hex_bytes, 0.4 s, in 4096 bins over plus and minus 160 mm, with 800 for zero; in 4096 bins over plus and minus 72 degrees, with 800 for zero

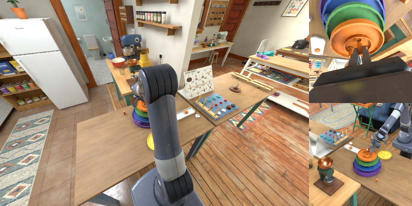R -77 539 618, 10 87 48, -98 0 20, 14. Base. Head -30 42. Camera 749, 0 67 74, 100 0 0

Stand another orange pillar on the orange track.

823810829800800800FFC800800800800800
